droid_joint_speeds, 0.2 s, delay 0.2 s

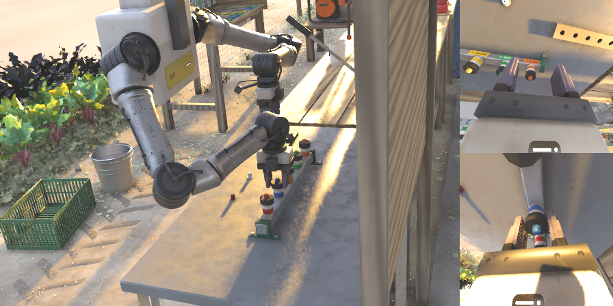R joints 30 32 -49 113 45 -105 145, 422 -163 100, 0 1 -100, 100 1 0, 38. L joints 59 40 -80 135 66 -99 88, 328 127 193, 0 0 -100, 5 100 0, 60. Torso joints 423. Camera 855 -1531 837, -35 85 -40, 94 33 -12

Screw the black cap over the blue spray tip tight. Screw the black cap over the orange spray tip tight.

[0.00, 0.00, 0.00, 0.00, 0.00, 0.00, 0.00, 0.47, 0.00, 0.00, 0.00, 0.00, 0.00, 0.00, 0.00, 0.37, 0.000]
